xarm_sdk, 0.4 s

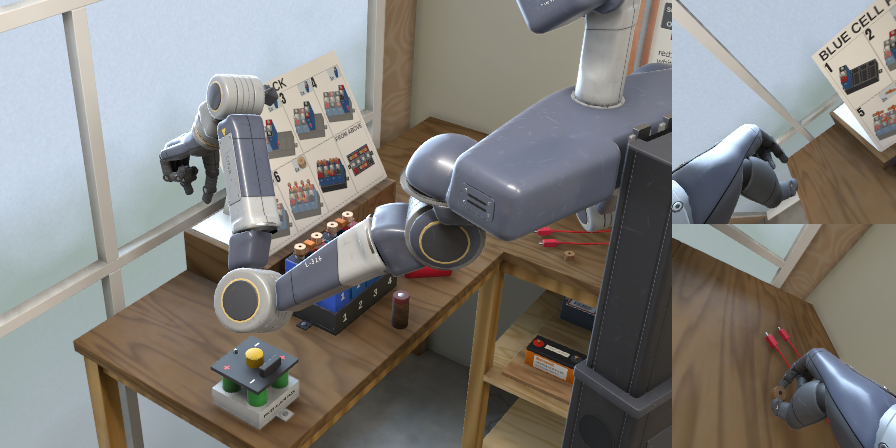R 619 -483 31, 0 0 -100, 94 -33 0, 6, tips 16 32 124, 16 63 125, 7 44 64, -10 41 57, -21 40 52. L 547 333 324, 0 0 -100, -97 -26 0, 14, tips 15 -26 125, 15 -67 125, 6 -44 74, -10 -40 66, -22 -39 59. Base. Camera -666 954 1085, 68 -51 -52, -60 -80 1
right.set_servo_cartesian([619.2, -482.9, 30.7, 180.0, -0.1, 70.8])
right.set_gripper_position(57)
right.move_thumb(15.6, 32.0, 124.0)
right.move_index(15.9, 62.8, 125.3)
right.move_middle(6.5, 44.1, 64.5)
right.move_ring(-9.8, 40.7, 57.3)
right.move_little(-21.3, 40.2, 51.8)
left.set_servo_cartesian([546.6, 332.8, 323.9, -179.7, 0.1, -74.9])
left.set_gripper_position(122)
left.move_thumb(15.4, -26.5, 124.6)
left.move_index(15.3, -66.9, 125.2)
left.move_middle(6.5, -43.6, 74.1)
left.move_ring(-9.7, -40.0, 65.8)
left.move_little(-21.5, -38.8, 59.4)
base.move(0.0, 0.0, 0.0)

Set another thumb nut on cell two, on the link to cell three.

right.set_servo_cartesian([614.5, -462.0, 101.0, 180.0, 0.0, 73.4])
right.set_gripper_position(0)
right.move_thumb(16.2, 41.0, 121.8)
right.move_index(17.2, 53.0, 122.3)
right.move_middle(6.5, 45.1, 62.4)
right.move_ring(-9.9, 40.9, 56.9)
right.move_little(-21.3, 41.1, 50.8)
left.set_servo_cartesian([546.4, 332.7, 324.2, -179.7, 0.0, -74.9])
left.move_thumb(15.5, -26.3, 124.7)
left.move_index(15.1, -66.8, 125.1)
left.move_middle(6.4, -43.6, 73.8)
left.move_ring(-9.7, -40.2, 65.7)
left.move_little(-21.1, -38.8, 58.7)
base.move(-0.1, 0.0, 0.0)
